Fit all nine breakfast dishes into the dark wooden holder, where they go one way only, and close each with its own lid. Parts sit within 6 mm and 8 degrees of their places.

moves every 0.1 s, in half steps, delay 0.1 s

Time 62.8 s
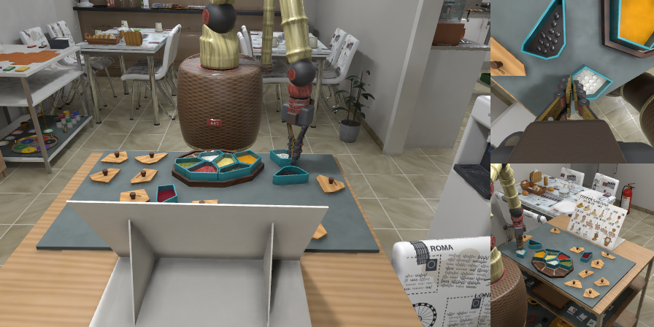C529 R542636513501600500417501556003e514474556

R477444502500490500500
R460436503500482500500
R443442504500474500500
R425458503501466502500
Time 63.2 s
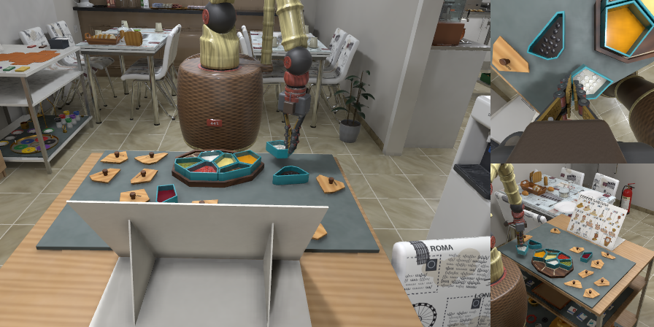C529 R537626514501600499413502549003e508467561

R412476505501460502500
R401488505501456502500
R397494505501454502500
R395496506501454502500
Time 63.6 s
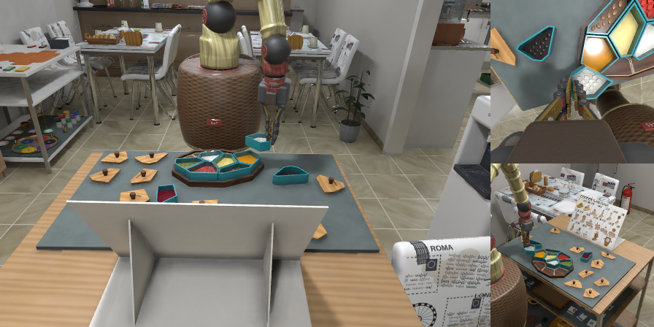C529 R522620514502600500404502527003e497461563

R395496506501452502500
R393498507499452503500
R393496507499452503500
R395496506499452503500
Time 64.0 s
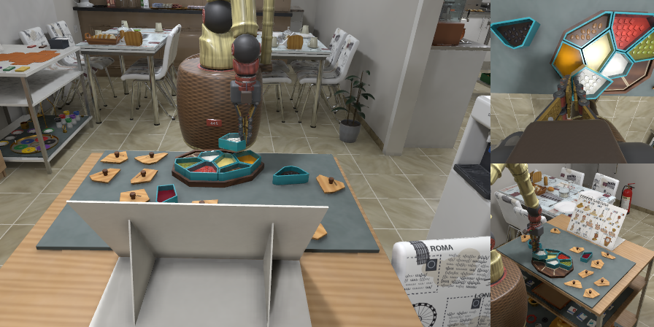C529 R498620514502600500401502489003e485459563

R395496506499454503500
R400498506499454503500
R405498504501456502500
R418498502501464502500
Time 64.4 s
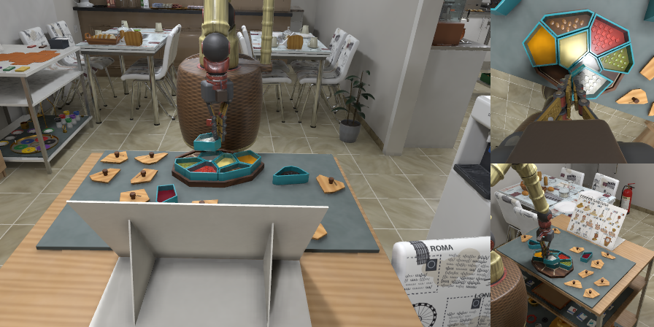C529 R476620515501600500410501456003e474458564

R431498503499470503500
R451498503499478503500
R469500503499486503500
R483506501499492503500
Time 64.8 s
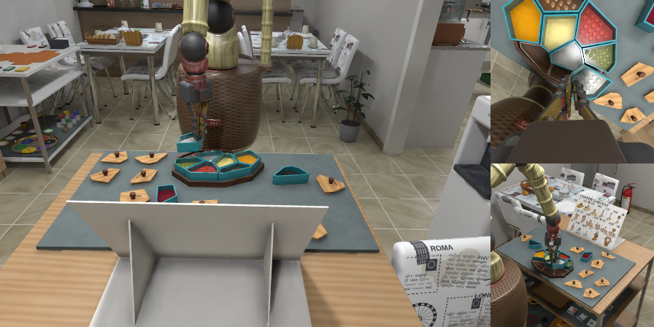C529 R462620516501600500422501438003e466458563

R494510501
R498508501
R501506502
hold
